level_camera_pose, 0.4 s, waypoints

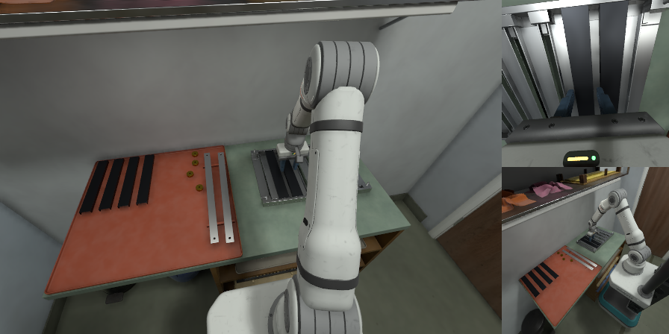R 151 654 614, -1 100 6, -99 0 -16, 42. Base. Camera 1519, 0 73 69, 100 0 0
R538663404499600506401500484042 B500500500

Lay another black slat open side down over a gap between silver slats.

R517654404499600506401500484042
